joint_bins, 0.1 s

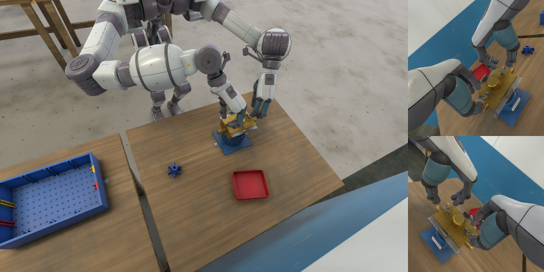R joints 125 33 -72 96 63 -78 43, 853 -26 203, 4 1 -100, 95 31 4, 26, tips 21 34 154, 34 81 155, 9 80 155. L joints 107 33 -45 96 60 -86 18, 858 101 205, 6 -2 -100, -87 48 -7, 33, tips 22 -27 153, 34 -81 155, 9 -81 155. Torso joints 282. Base. Camera 1182 -387 823, -41 32 -85, 47 88 10

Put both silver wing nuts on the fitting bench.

127 127 128 126 129 128 128 50 128 127 127 128 129 127 128 128 128 129 126 127 126 130 126 126 52 127 128 128 128 126 128 128 126 128 128 128 128 128
